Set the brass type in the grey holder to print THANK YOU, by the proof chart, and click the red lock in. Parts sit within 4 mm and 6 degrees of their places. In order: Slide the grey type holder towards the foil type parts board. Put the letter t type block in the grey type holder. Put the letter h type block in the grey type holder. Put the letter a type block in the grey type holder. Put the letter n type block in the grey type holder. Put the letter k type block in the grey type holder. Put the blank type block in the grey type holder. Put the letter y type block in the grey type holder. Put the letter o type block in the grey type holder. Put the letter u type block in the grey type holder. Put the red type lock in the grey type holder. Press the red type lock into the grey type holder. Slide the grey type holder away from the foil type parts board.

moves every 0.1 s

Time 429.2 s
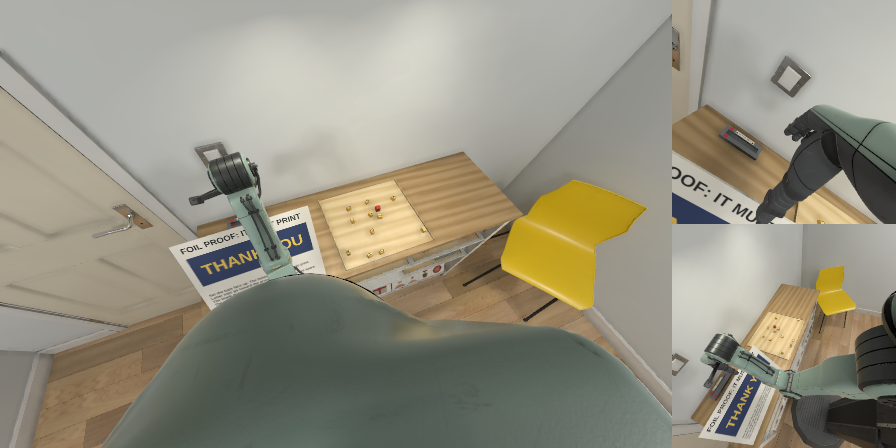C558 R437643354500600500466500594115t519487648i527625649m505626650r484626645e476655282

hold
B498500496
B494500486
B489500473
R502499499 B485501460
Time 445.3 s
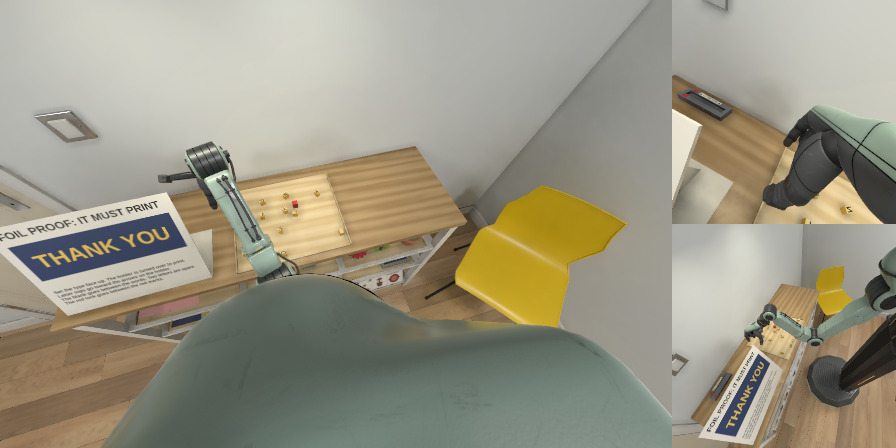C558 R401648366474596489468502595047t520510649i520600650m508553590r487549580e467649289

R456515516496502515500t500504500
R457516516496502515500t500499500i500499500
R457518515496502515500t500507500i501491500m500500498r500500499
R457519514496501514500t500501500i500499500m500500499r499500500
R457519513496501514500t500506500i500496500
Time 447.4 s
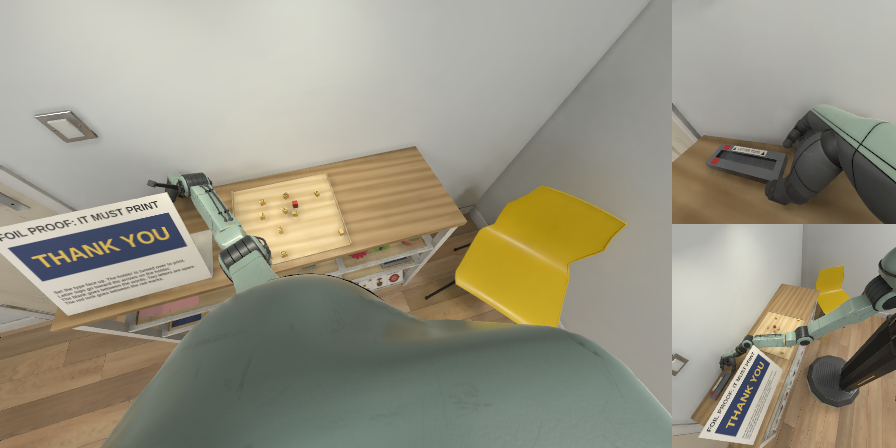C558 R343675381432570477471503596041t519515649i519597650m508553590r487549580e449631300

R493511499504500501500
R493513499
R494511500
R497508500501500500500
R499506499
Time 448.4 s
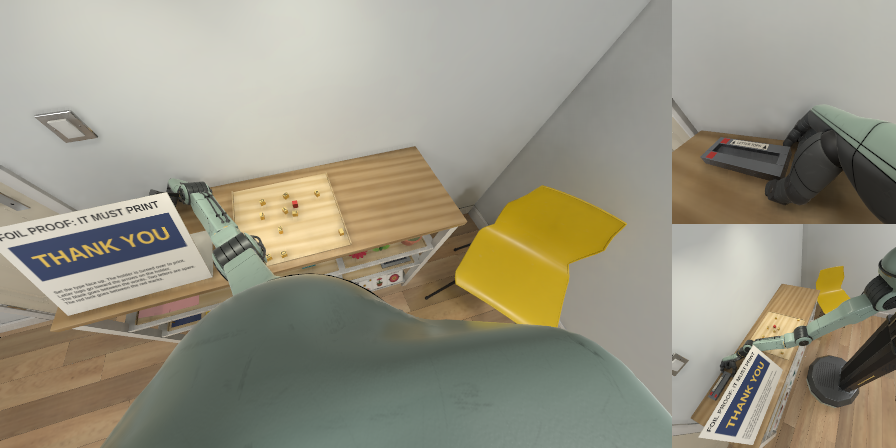C558 R340682380432570480471499596041t519515649i519597650m508553590r487549580e447629300

Rt500505500i500495500
Rt500505500i500495500
Rt500504500i500495500
Rt500504500i500494500
Rt500499500i500499500
Rt500508499i501491499m500500498r500500499
Rt501517497i502483497m500499496r500500496
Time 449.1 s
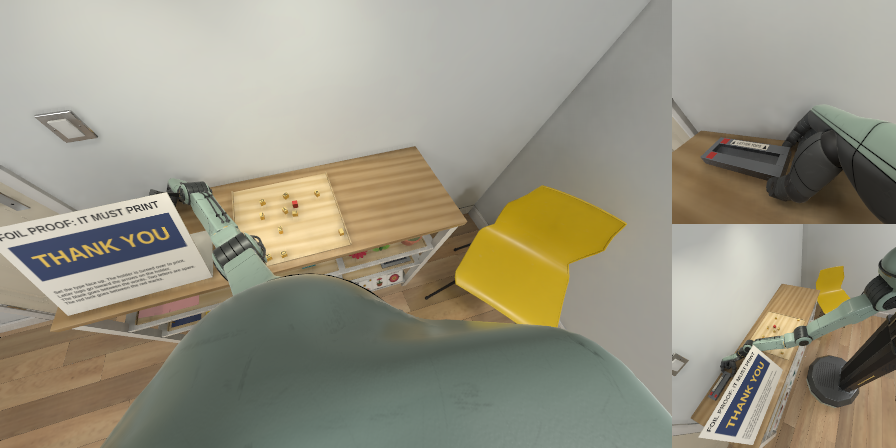C558 R340682380432570480471499596033t519520649i519591650m508553588r487549579e447629300

Rt502523495i503477495
R504500501m500500496r500500496
R509499502t501524495i503476495m500500496r500500497
R516499503m500500496r500500497
R523499505500501499500m500500496r500500497
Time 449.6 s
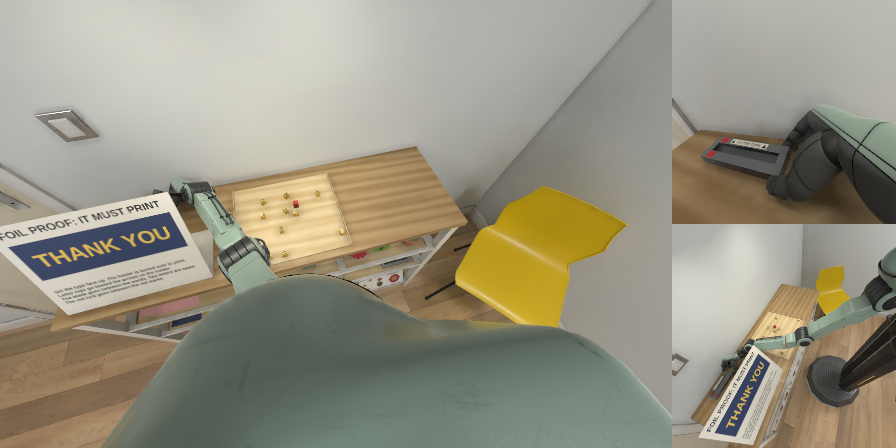C558 R344682381432570480471498596031t521521649i520590650m508552582r487549573e450631299

R531498507501501497500m500500496r500501497
R537498509502500495500m500500496r500501497
R538498510502500494500
R536498509501501494500m500501498r499501498
R535498508502501495500
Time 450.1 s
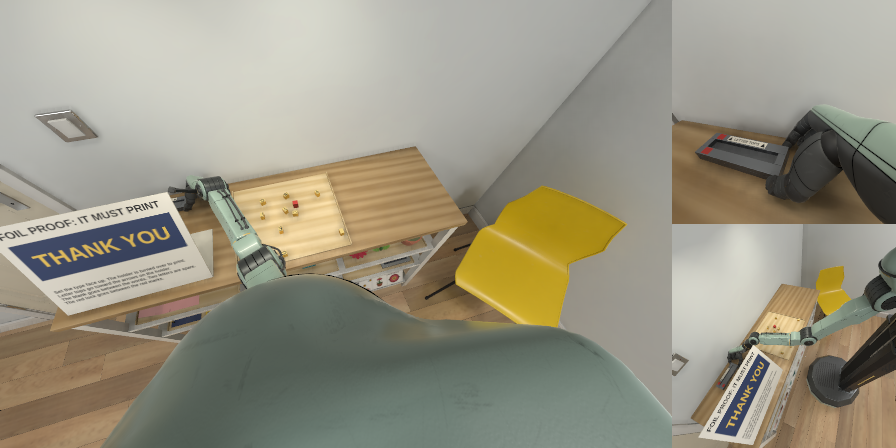C558 R360682384438577483472498596031t522521649i520590650m508553577r486550569e458639296

R535498508502500495500
R535498508502500494500t498524495m500501499r500501499
R535498508502500495500
R536498508501500496500
R536499509
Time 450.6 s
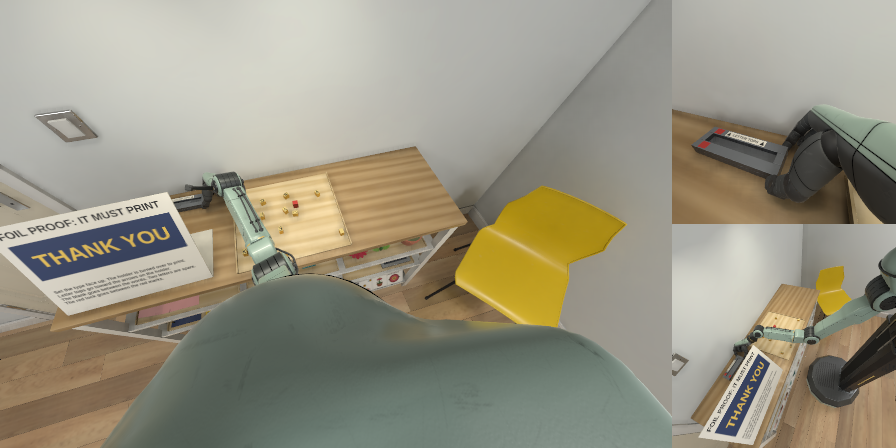C558 R377682387445582486471497596032t523521649i520590650m508554576r486551568e465644294

R537499509t496524495i503476495
R537499509
R533499508
R528499507
R523499505
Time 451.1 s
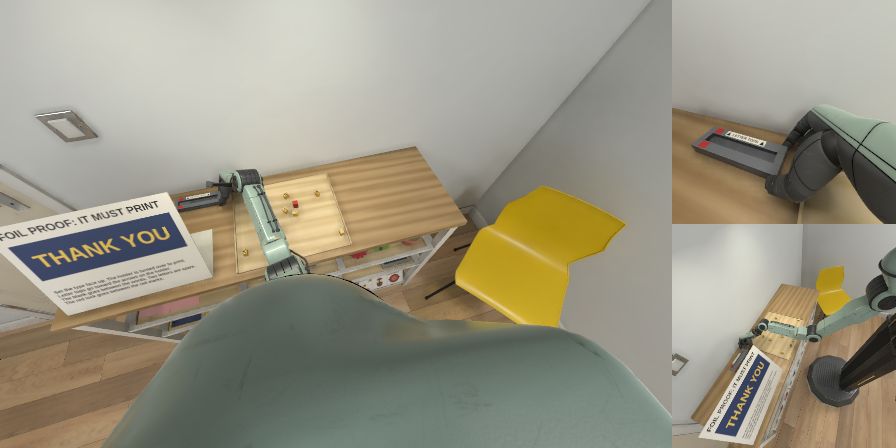C558 R391682390445582485471498596032t523521649i520590650m508554576r486551568e473647294

R518499504
R513499504501500499500t495523495
hold
hold
hold
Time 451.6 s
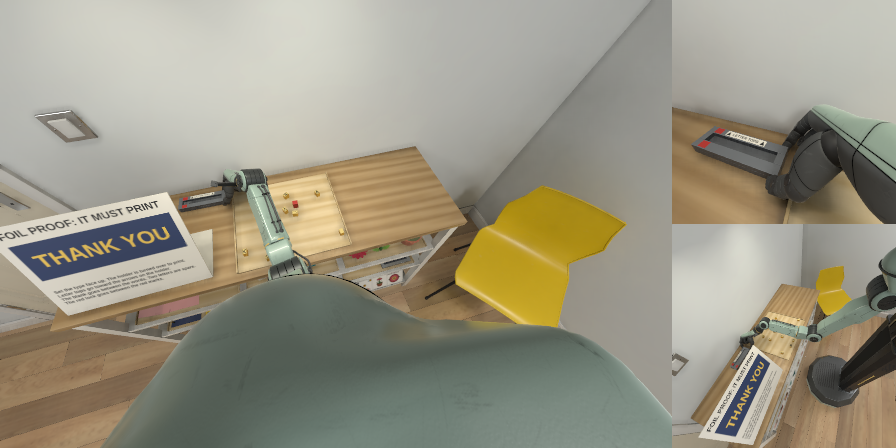C558 R394682390445582486471497596032t522522649i520590650m508554576r486551568e474648294

R506499502501500499500t495526494i504473494
R507498502501499497500t496528494i504471493
R508498503501499496500t496528493
R508497503502498497500i504470492
R508497503502498497500
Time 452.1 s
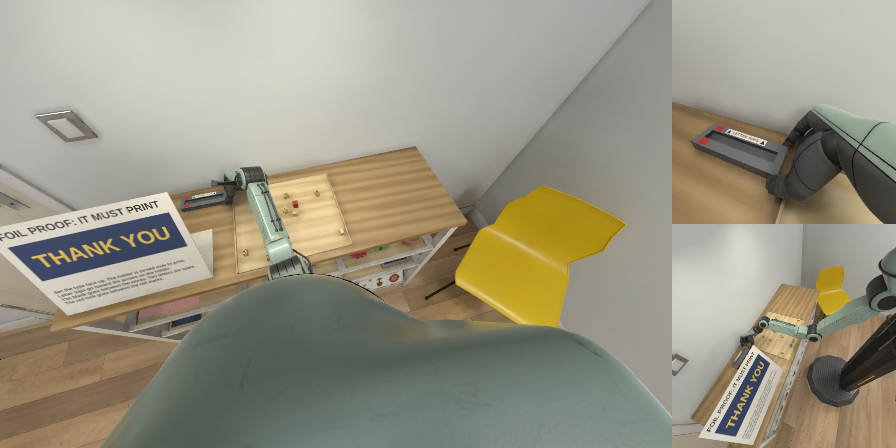C558 R396682391449585486469497595031t522522649i520590650m508554576r486551568e474648294

hold
R506497502501499499500
R505497501501499499500
R503497501
hold
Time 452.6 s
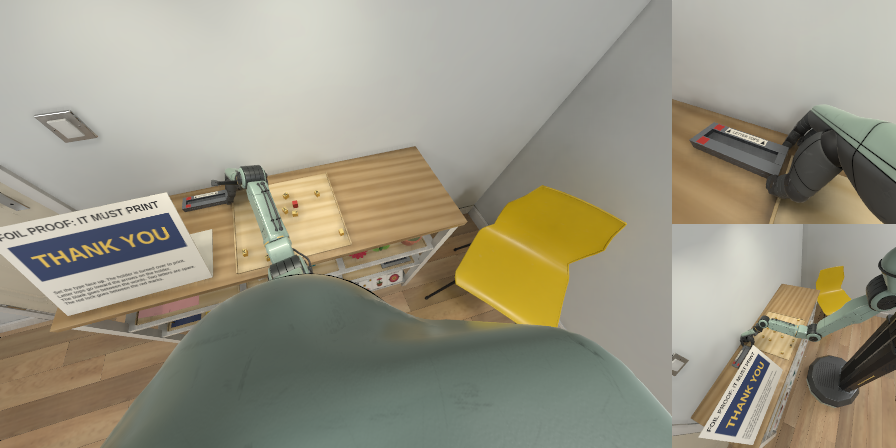C558 R396681391451586487469497595031t521522649i520591650m508554576r486551568e474647294

Rt496521495i503477495
R501499500t499507499i501492499
R500499500t501500500i501500500
Rt501499500i501500500
Ri501500500
R500498500t500499500i500501500
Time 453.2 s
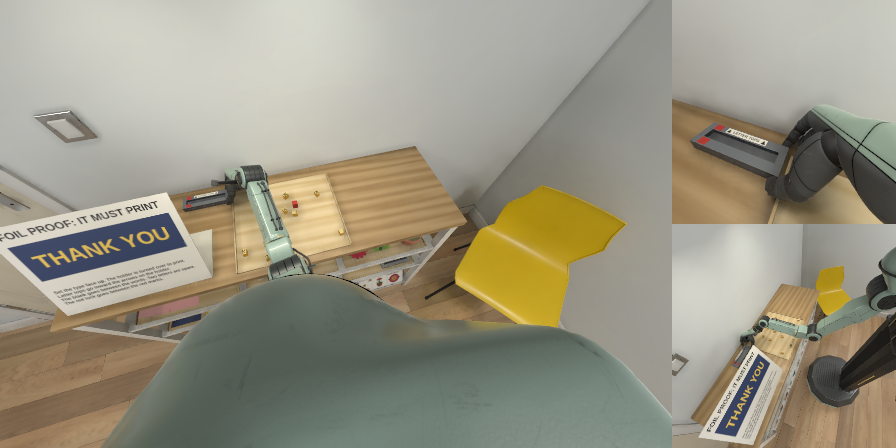C558 R396681391451586487469497595035t522520649i520593650m508554576r486551568e474647294

R500496500t500497500i500502500
R500492500t500494500i500506500m500499504r500499503
R500490499t499495500i500504500m500499507r500498507
R500494499t499498500i500502500m500500507r500497508
R500498500t499500500m500500507r500499507
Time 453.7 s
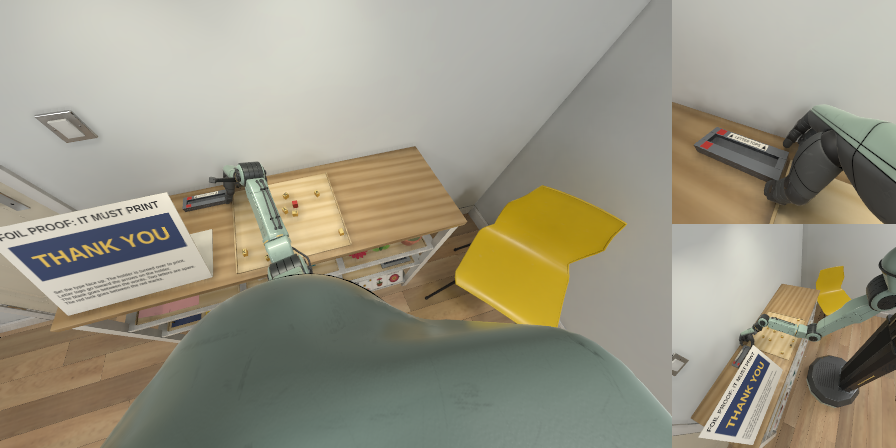C558 R396678391451586487468497595042t521515649i520598650m508553583r486549575e473647295

Rt499500500i500499500m500500506r500499505
Rt499500500m500499505r500500503
hold
R500495500e500495500
R500486500e500487500
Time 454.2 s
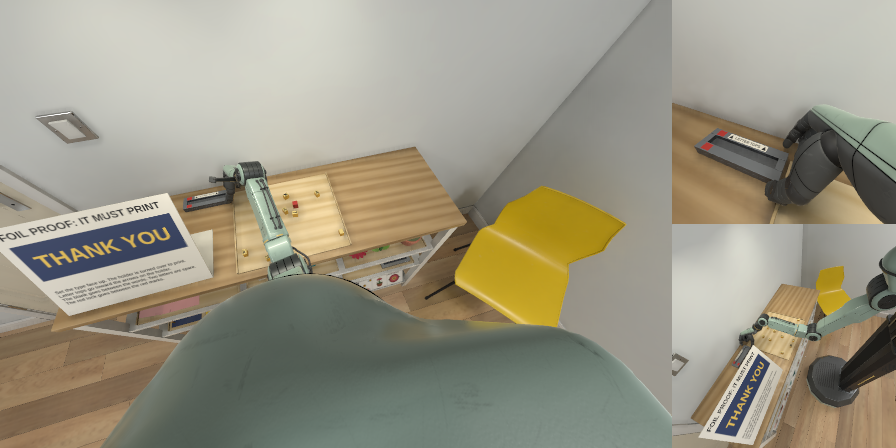C558 R396677391451586487468497595041t520515649i520597650m508552589r486548579e473648295

R500479500e500481500
R500477499e500479500
R500478499e500479500
R500483500e500480500
R500492500e500487499
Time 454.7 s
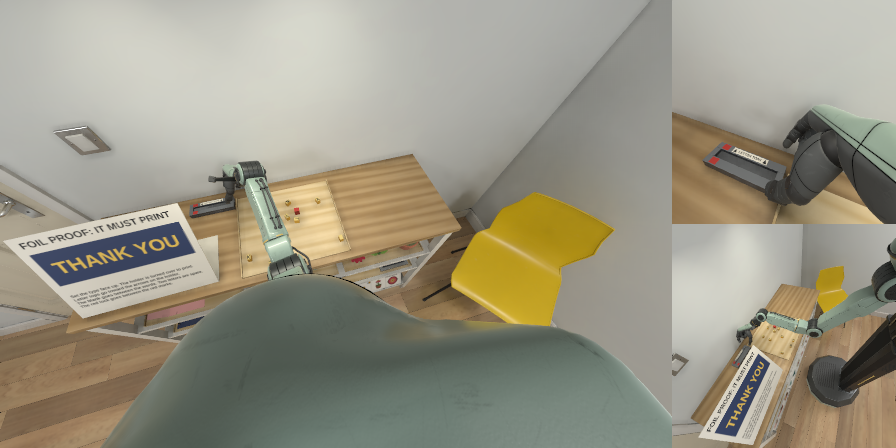C558 R396677391451586487468497595041t520515649i520597650m508552589r486548579e473648295

hold
hold
hold
hold
R504495499500503500500t500501500
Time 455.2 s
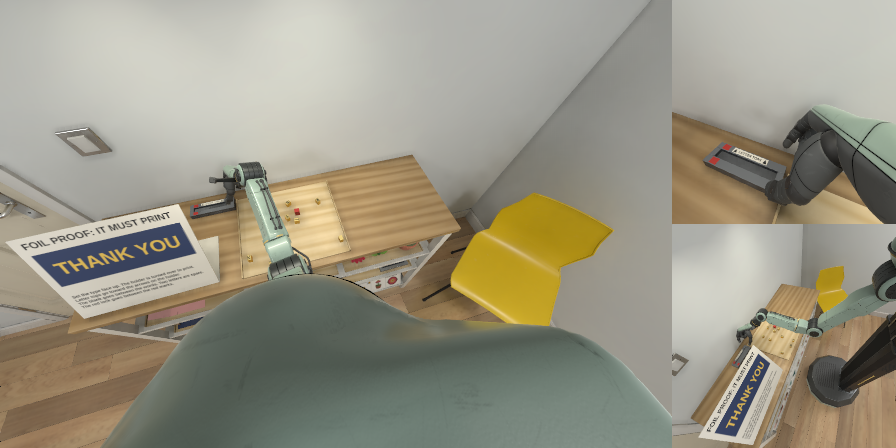C558 R397678391451586487469497595041t520515649i520597650m508552589r486548579e473647295

R508492497500507500500t500504500i500496500
R512493495500510501500t500508500i500492500
R515495493499513501500t500510500i500490500
R518497492499516501500t500504500i500495500
R520498491499518501500t500503500i500496500
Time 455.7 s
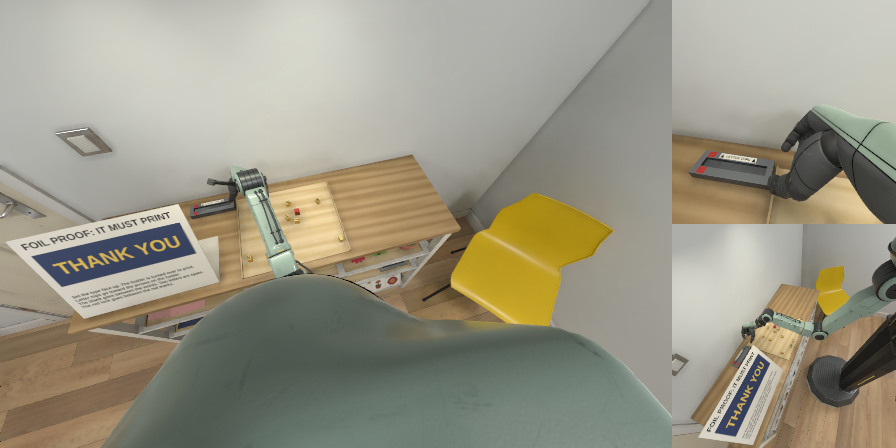C558 R405675388448585499493497600028t520523649i520588650m508552589r486548579e476653286

R521499490499518501500t500503500
R521500491500518501500t500505499i500492499
R520501491500519501500t500501500i500499500
R520501491499519501500t500501500
R520501491499519501500t500499500
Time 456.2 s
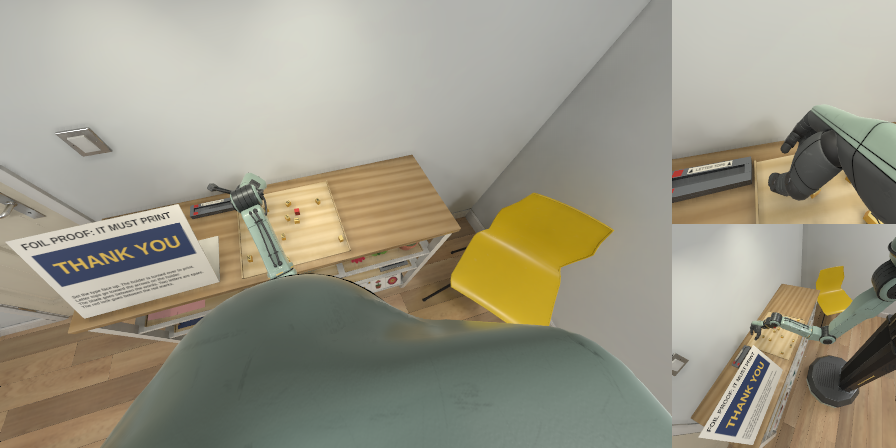C558 R416674384448584517529499596023t520527649i520585650m508552589r486548579e480659275

R520502491500518500500
R520502490500518500500
R520502491500519501500
R520503491500519501500
R520503491500519501500
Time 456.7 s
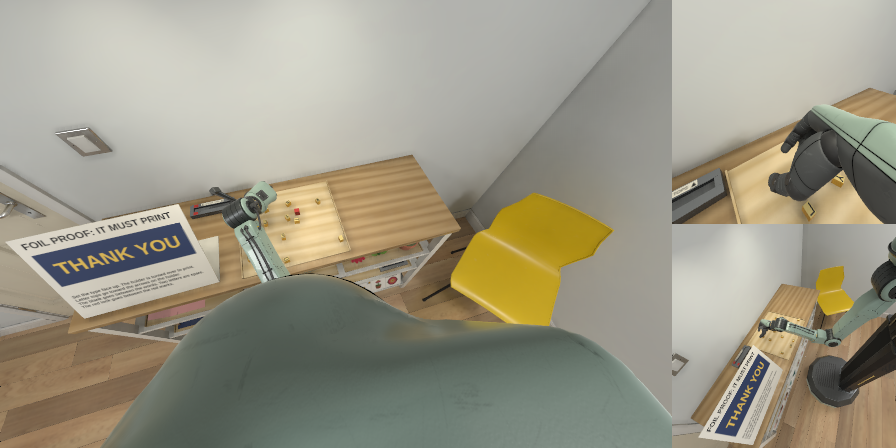C558 R428675379456583535561499579023t520526648i520585650m508552589r486548579e482662267

R520504491500519501500
R520504491500518501500
R520504491500518500500
R520504491500519500500
R520504491500519501500
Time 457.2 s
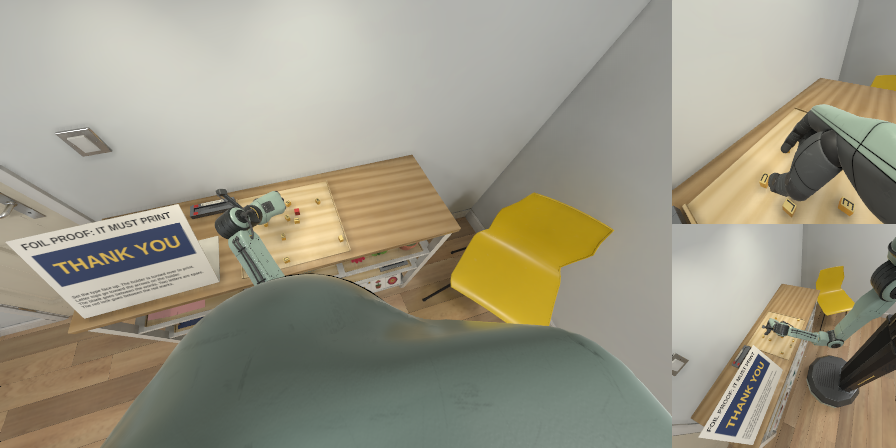C558 R440677375469581549585500553023t520526648i520585650m508552589r486548579e482663263

R520505491500519501500
R521506492500519500500
R521506492500519500500
R521507491500519501500
R522508491500518500500
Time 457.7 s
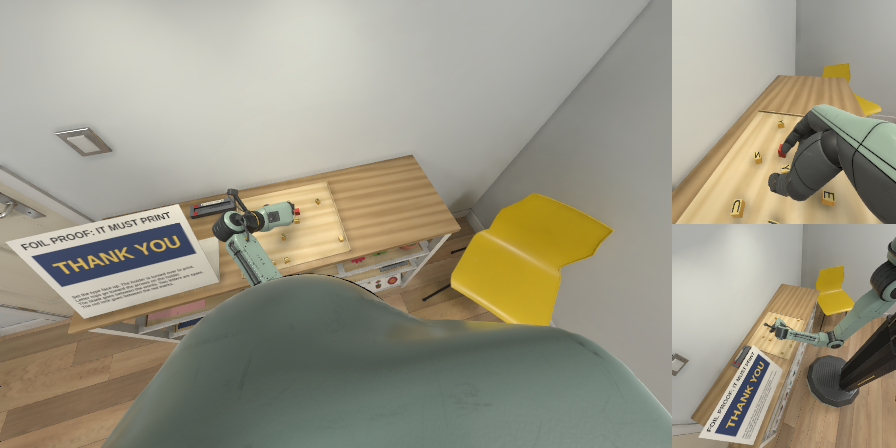C558 R453680370487580558598502519023t520526648i520585650m508552589r486548579e481662263

R522509492500516500500
R520510493500514500500
R517512494500510500500
R513513495500506500500
R507508497
